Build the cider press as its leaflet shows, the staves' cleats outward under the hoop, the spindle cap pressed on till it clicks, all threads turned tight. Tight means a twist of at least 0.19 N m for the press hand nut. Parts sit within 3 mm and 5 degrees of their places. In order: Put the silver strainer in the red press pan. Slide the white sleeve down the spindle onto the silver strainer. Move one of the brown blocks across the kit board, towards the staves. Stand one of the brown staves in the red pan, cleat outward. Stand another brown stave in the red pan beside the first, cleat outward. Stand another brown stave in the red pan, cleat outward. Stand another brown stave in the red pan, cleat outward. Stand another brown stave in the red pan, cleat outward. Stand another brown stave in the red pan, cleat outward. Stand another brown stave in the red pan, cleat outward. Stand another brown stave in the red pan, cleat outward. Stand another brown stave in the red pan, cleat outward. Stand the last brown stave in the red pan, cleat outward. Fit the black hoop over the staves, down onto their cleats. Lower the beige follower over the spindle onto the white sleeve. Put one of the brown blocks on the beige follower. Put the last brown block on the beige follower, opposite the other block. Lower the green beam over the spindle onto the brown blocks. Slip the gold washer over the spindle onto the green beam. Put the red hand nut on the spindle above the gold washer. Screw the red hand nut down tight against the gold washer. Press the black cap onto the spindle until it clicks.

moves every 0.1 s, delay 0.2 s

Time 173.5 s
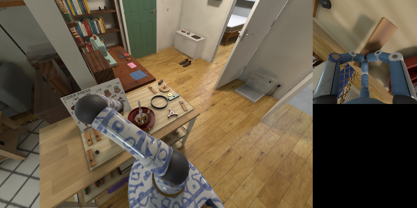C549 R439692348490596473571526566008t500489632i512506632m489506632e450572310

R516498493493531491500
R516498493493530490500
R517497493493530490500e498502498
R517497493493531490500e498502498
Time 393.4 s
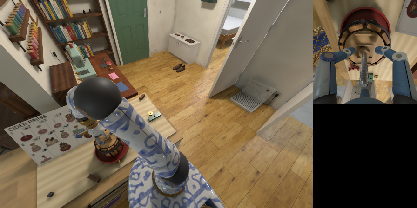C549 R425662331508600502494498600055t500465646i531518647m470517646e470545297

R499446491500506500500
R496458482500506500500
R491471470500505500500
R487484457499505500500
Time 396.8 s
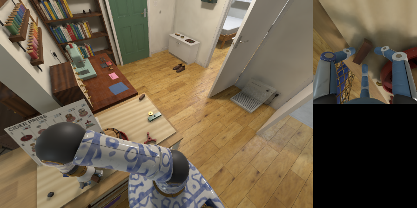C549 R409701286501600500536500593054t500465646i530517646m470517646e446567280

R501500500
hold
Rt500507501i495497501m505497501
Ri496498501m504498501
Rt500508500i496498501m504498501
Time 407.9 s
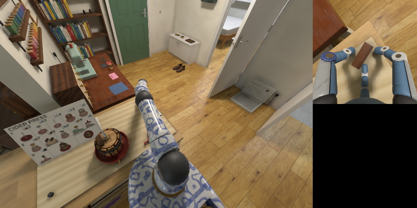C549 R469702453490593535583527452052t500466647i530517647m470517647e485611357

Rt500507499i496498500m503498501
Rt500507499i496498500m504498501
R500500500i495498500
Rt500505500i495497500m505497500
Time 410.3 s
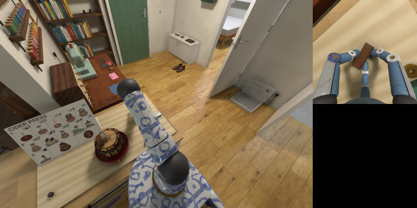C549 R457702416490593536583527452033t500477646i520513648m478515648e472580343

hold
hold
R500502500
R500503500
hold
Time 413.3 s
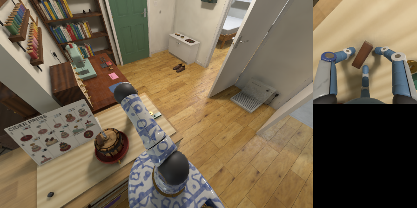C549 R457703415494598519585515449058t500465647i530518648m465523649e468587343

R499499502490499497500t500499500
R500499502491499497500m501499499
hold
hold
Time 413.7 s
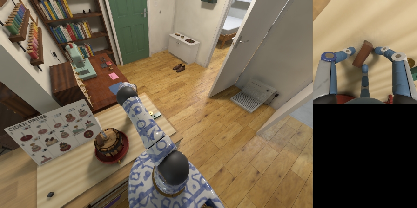C549 R457702415498600504586504449055t500465647i531518647m469519647e469594346

hold
Rt500508500i494496500m505497500
Ri496497501m504497501
Rt500508500i496498501m504497501
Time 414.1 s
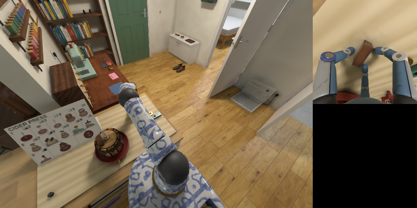C549 R457702416500600500586500449053t500466647i530518647m470518647e469597347

Rt500507500i495497501m504497501
Ri495497500m506497500
Ri494496500m506497500
Rt500503500i493496499m507496499
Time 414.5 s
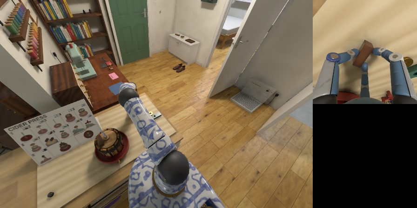C549 R457702416500600500586500449038t500476647i524514648m476514648e469597347

Rt500504499i493496499m507495499
Rt500506498m506495498
Rt500507497i499497499m502496499
Rt500509496i501497500m500497500
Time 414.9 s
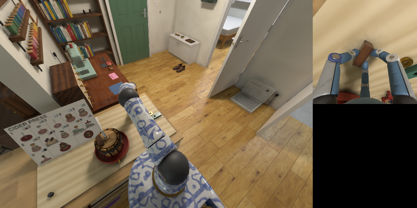C549 R457702416500600500586500449030t500475647i518512648m482512648e469597347

Rt500510496i502497500m498497500
R500498500t500510495i503497500
R500488500
R500477500500499500500
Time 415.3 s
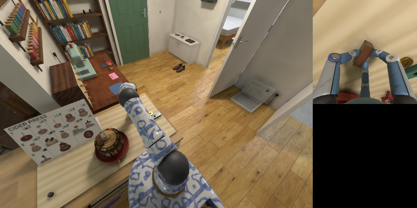C549 R457702416500600500586500449030t500477646i519513648m481513648e469597347

R500472498499496500500
R499473495499492500500
R497478491500484500500
R496484486500477500500
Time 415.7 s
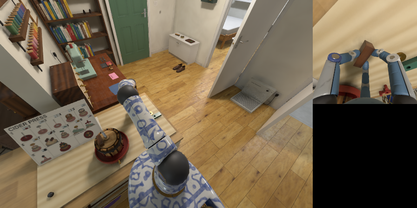C549 R456691415500600500589500454031t500478645i520514648m481514648e470589345

R496487483500472499500
R496487482500468499500
R495486481500466500500
R495486480499466500500
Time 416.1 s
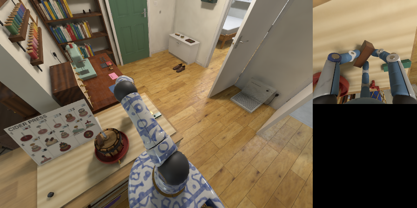C549 R455686409500600500599500485031t500478645i520514648m481514648e470582341

R495486481500467500500
R495486481500467500500
R495486480500466499500
R495486480499467499500
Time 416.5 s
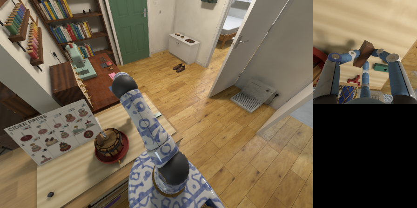C549 R453680400499600501592500540031t500478645i520514648m481514648e472570336

R495486481499467500500
R496486481500467500500
R496486481500466500500
R495486480499467500500
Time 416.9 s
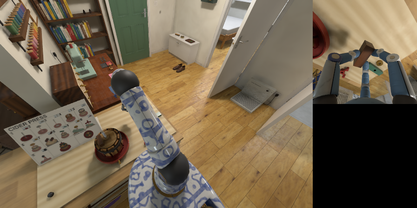C549 R451675392500600500566500575031t500478645i520514648m481514648e474564333

R495486481499467499500
R495486481500467499500
R495486480500466500500
R495486480499466500500
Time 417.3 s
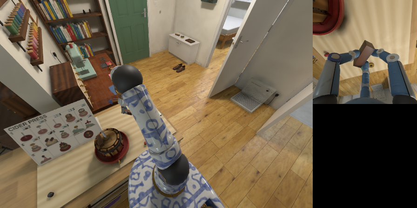C549 R449669384500600500523500597031t500478645i520514648m481514648e478557328

R495486481499467500500
R495486481500467500500
R495487480500467500500
R495487480500466499500
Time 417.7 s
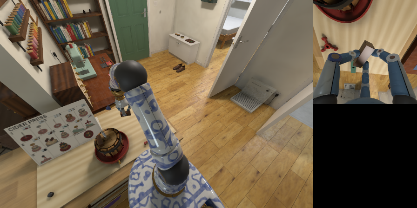C549 R446662375500600500467500595031t500478645i520514648m481514648e484549323

R495488480499467499500
R495489480499467500500
R495491479500467500500
R495492479500467500500
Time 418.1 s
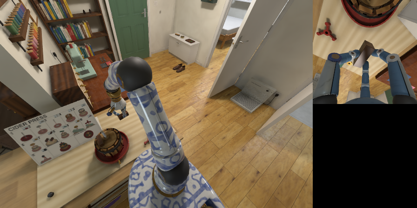C549 R444657366500600500426500567031t500478645i520514648m481514648e488545319

R494493478500466500500
R494495477499466500500
R494497477499466500500
R494499477500467499500
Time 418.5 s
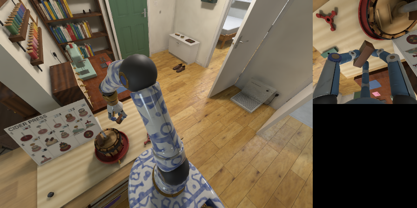C549 R442655358500600500405500530031t500478645i520514648m481514648e490542316

R494499477500467500500
R494499476500467500500
R495500478499469500500
R495500480499473500500
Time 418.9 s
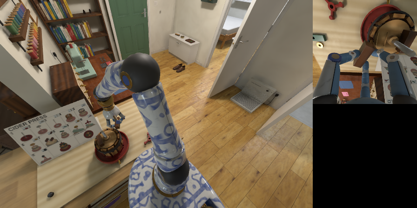C549 R439654347500600500403500475031t500478645i520514648m481514648e492540313

R493503483500480500500
R491507486500487500500
R488511489500494500500
R488512491
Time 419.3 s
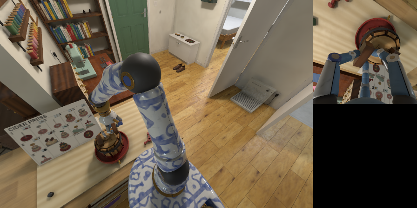C549 R436656340500600500415500447031t500478645i520514648m481514648e491540312

R492508494500500500500
R497503498
hold
hold
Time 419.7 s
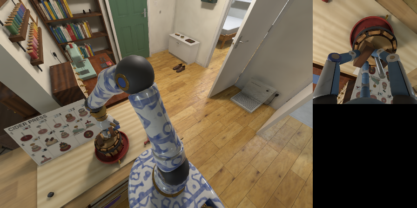C549 R433659337500600500416500445031t500478645i520514648m481514648e488542314

hold
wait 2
R500503498498499503500
R500507496496499506500
R500509495495499507500
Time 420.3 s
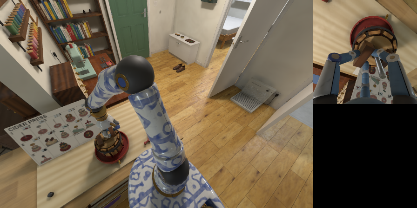C549 R433659337500600499416499445031t500478645i520514648m481514648e488542314

R499508495496500506500
R500508497498500504500
R500508499
R500505500
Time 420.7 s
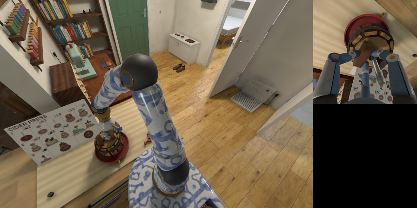C549 R433663335491599494417489445031t500478645i520514648m481514648e491543317

hold
hold
R501501500
R500502500
hold
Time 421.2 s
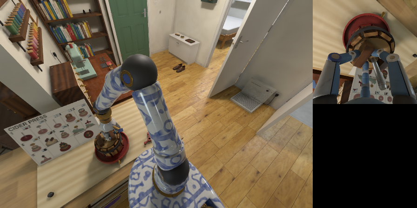C549 R432665335490599493417488445031t500478645i520514648m481514648e490543318

hold
Rt500492500i506503500m495503500
Rt500493499i505503499m496502499
Rm496502499
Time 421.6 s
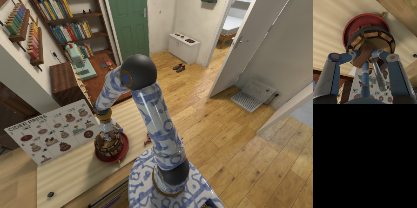C549 R432665335490599493417488445031t500478645i521514648m481514648e490544318

Rt500493500i505503500m495503500
Rt500495501i504501500m494502500
Rt500496502
Rm497500499
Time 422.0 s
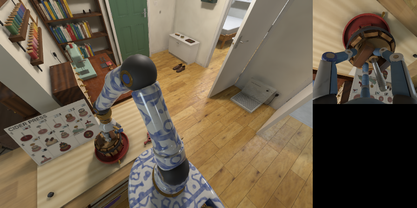C549 R432665335490599493417488445048t500468645i527517648m474517648e490544318

Ri501500499
hold
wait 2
R501490500t500497500i503501500m497501500
R502481501t500492500i507504500m492504500
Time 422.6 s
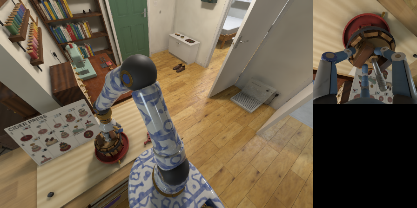C549 R432665335490599493417488445051t500466647i529517647m471517647e490544318

R506477505500503500500t500491500i508504500m492504500
R511479512499507499500t500494500
R521479522499513498500
R530480529499518497500
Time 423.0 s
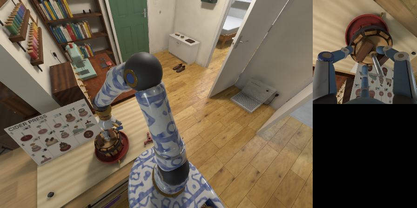C549 R435657338490599494415488449068t500458647i536521647m464521647e495540314

R537483535499523497500
R540489539498525497500
R541502540498526497500
R539515539499526497500
